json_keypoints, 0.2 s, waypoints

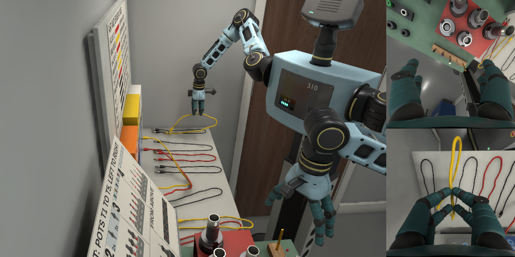R 96 -568 976, 0 0 -100, 49 87 0, 0, tips 19 -6 132, 19 9 133, -19 14 130, -19 -3 131. L 471 269 1175, 0 0 -100, 0 -100 0, 112, tips 19 66 131, 19 -66 131, -19 -66 131, -19 66 131. Base. Camera 952 484 1646, -54 -68 -49, -80 60 5
{"right": {"points": [96.9, -567.8, 1095.8, 91.6, -576.4, 975.8, 101.4, -559.0, 975.8], "thumb": [18.6, -5.7, 132.0], "index": [18.6, 9.5, 132.5], "middle": [-18.6, 13.5, 129.8], "ring": [-18.6, -2.9, 130.7]}, "left": {"points": [471.7, 269.5, 1295.1, 471.5, 203.6, 1175.1, 471.4, 335.3, 1175.1], "thumb": [18.6, 66.1, 131.0], "index": [18.6, -66.1, 131.0], "middle": [-18.6, -66.1, 131.0], "ring": [-18.6, 66.1, 131.0]}, "base": [0.0, 0.0, 0.000]}

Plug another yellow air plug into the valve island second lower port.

{"right": {"points": [96.9, -567.5, 1096.0, 91.6, -576.1, 976.0, 101.5, -558.7, 976.0], "thumb": [18.6, 10.4, 123.5], "index": [18.6, -14.7, 119.8], "middle": [-18.6, -2.1, 122.7], "ring": [-18.6, 15.4, 119.8]}, "left": {"points": [471.6, 269.0, 1295.2, 471.5, 203.1, 1175.2, 471.4, 334.8, 1175.1]}, "base": [-0.1, 0.2, 0.000]}
